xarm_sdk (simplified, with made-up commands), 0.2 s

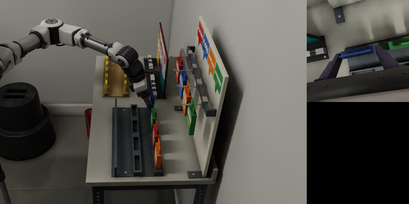R 815 105 73, 43 -1 -90, 0 -100 1, 80. Base. Camera 677 -1064 971, 10 79 -61, 99 -8 6
arm.set_servo_cartesian([815.0, 105.2, 72.6, 179.5, -25.6, 0.2])
arm.set_gripper_position(622)
base.move(0.0, 0.0, 0.0)

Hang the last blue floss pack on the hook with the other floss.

arm.set_servo_cartesian([814.9, 105.2, 72.8, 179.5, -25.6, 0.3])
arm.set_gripper_position(482)
base.move(0.0, 0.1, 0.0)
